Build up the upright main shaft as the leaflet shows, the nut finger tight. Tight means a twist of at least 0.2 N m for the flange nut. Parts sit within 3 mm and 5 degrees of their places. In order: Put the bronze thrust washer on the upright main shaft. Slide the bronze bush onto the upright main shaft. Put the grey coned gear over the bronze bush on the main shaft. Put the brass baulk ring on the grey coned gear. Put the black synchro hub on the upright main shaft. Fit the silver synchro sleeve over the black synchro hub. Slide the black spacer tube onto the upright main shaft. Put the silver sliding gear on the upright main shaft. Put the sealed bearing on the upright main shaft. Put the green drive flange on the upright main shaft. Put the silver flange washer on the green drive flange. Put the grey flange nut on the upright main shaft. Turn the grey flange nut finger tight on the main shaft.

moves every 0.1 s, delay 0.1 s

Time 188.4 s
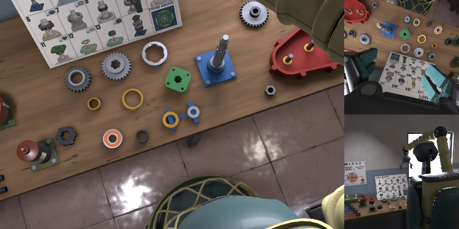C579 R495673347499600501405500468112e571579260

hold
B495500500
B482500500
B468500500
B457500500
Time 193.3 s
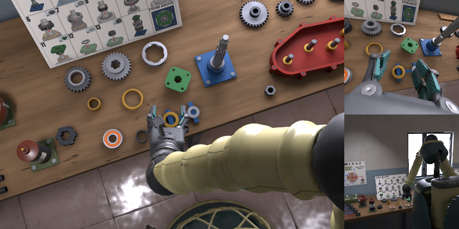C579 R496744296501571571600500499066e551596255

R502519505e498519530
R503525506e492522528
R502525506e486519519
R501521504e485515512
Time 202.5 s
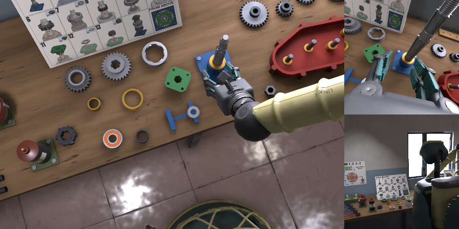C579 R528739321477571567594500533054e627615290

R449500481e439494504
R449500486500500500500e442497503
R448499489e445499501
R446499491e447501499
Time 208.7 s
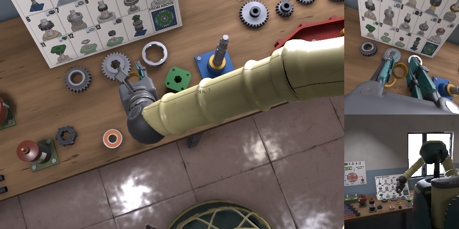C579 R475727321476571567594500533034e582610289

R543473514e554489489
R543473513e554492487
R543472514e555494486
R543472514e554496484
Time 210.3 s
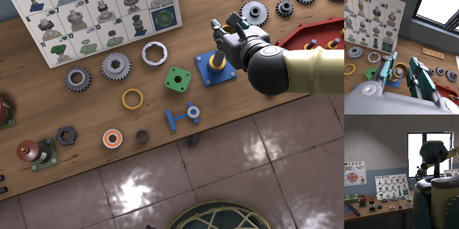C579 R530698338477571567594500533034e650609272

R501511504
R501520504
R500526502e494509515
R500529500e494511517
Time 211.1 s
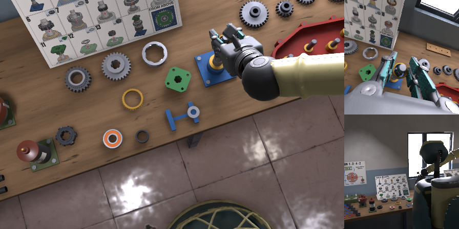C579 R531716340477571567594500533034e646615281

R500512499
R499517500
R500524499
R500528499e494515518
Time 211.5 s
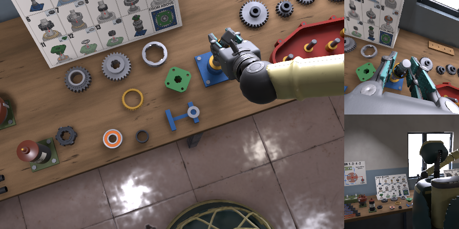C579 R531723340477571567595500533034e644618285

R500528499e494518519
R500524500
R500518500
R500513499
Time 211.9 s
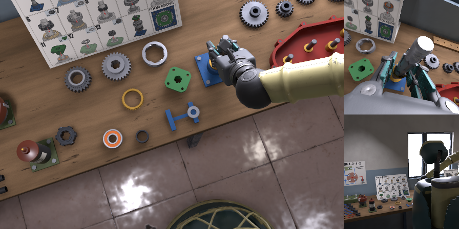C579 R531735340477571567595500533034e642624293

R500511499
R500514499
R500516500
R500514500
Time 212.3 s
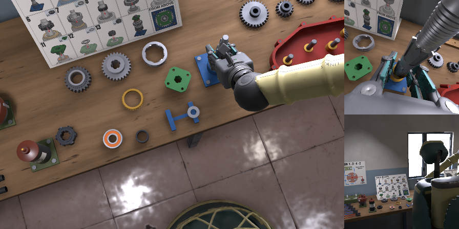C579 R531741340477571567594500533034e640627296

R500508500e500509507
R500503499e501506504
Re500502501
hold
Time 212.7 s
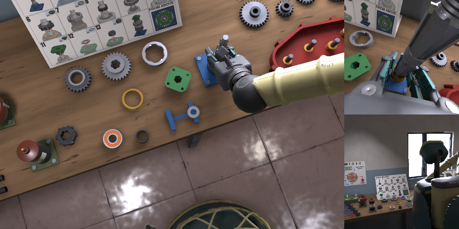C579 R531745340477571567595500533034e639631299

hold
R500500500
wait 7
R500500500500500500516
hold
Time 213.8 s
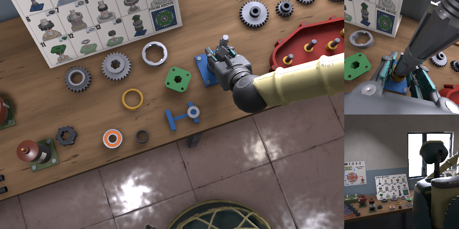C579 R531745340477571567594500533035e639630299

hold
hold
hold
R500498497
R502496492
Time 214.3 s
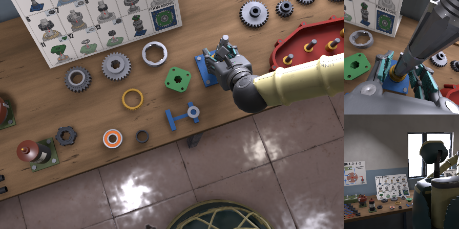C579 R531745340477571567595500533050e639631299

R505490483
R508482473
R502479467e505484485
R491483464500501500540e490484491
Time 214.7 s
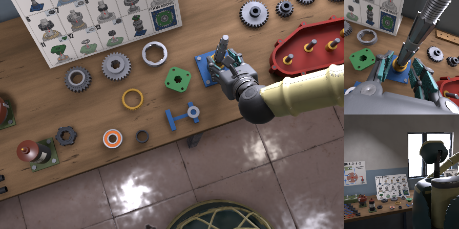C579 R533739331477571567594500533050e642627295

R477491464500501500540e469484499
R464497466500500500540e450485506
R455501472500500500526e438487510
R450503480e435491509
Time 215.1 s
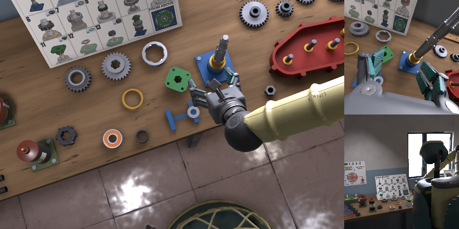C579 R521736316477570567595500532093e630620294

R447503488e437496508
R446502495e442500506
R445502501e447503505
R445502505500499500500e450506504
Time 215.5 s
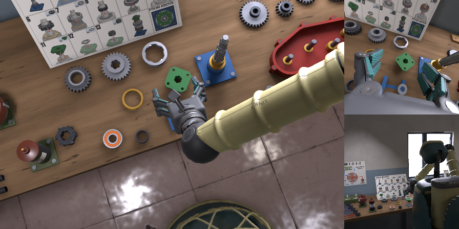C579 R498737311478571567595500532095e602617297

R446502508e454507503
R447502510e457509503
R447501512e459511502
R447502514e460512502
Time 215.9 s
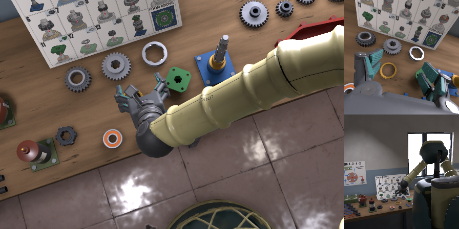C579 R474738315478571567595500532095e580620298

R447502515e461514501
R447502515e462515500
R448501515e463517499
R448501515e463518499
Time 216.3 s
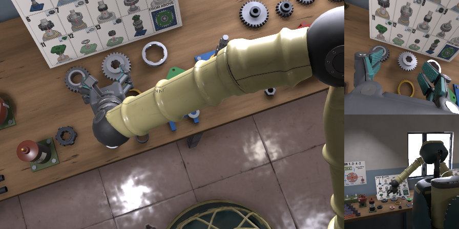C579 R451739321478571567595500532095e562626298

R452504514e465519499
R458508514e469520500
R472511511e478518501
R486511508e488513502
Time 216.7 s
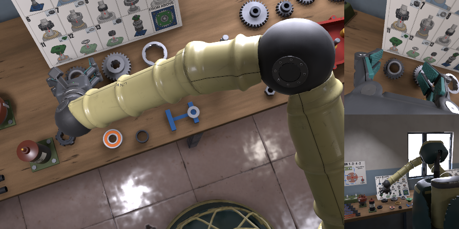C579 R431742326478571567595500532095e546635298

R496508505
hold
R501500501500500500500
hold
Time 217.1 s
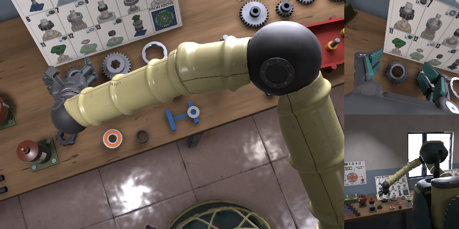C579 R429745328477571567595500532095e543638298

R500500500
R500504501
R499509503
R498515505
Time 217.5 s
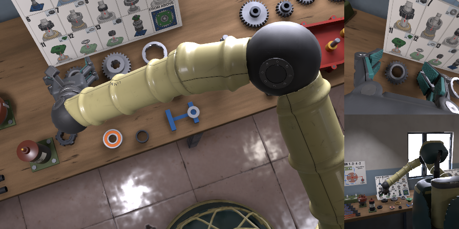C579 R429746328477571567595500532095e542639298

R498520506e494514506
R499522505e495515507
R500520503e495513505
R500516501
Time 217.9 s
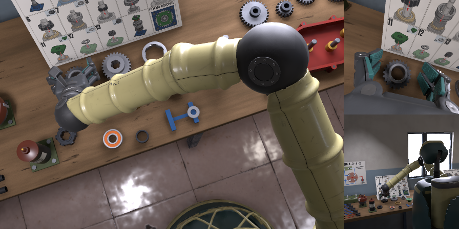C579 R428755330477571567595500532095e540644300

R500513500
R500508499
R500504499
hold
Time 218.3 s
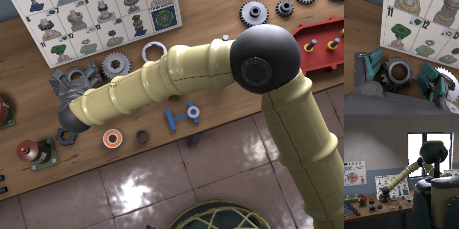C579 R428760330477571567595500532095e538647301

hold
R500499500500500500460
R500499500500500500460
R500500500500500500460
